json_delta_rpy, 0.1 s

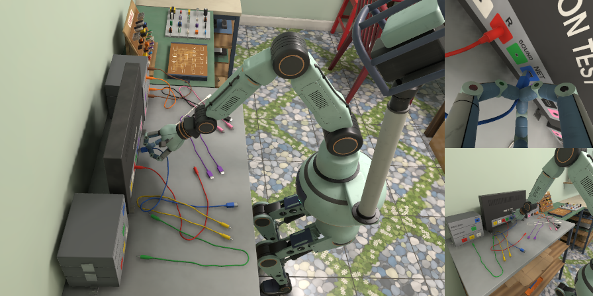R 612 -23 75, 77 0 -63, 28 -89 35, 2, tips 0 -7 128, 5 5 127, -9 10 131. Base. Camera 481 931 1123, -9 -68 -73, -100 4 9

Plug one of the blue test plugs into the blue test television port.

{"arm": {"position": {"x": 0.4, "y": 0.3, "z": 0.8}, "grip": 0.00}}
